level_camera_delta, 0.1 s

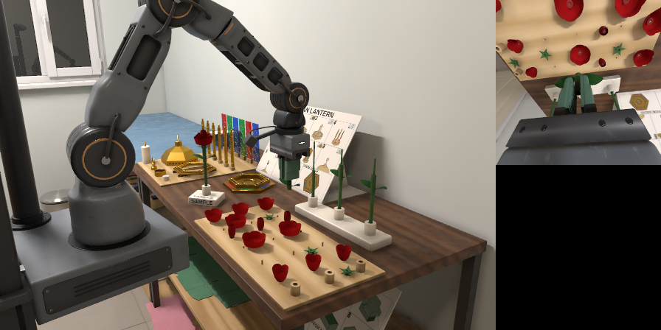R 95 299 941, 1 100 0, -50 0 86, 11. Base. Camera 476, -1 28 96, 100 2 0

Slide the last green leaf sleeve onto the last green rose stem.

R522469542500500500489 B500500500
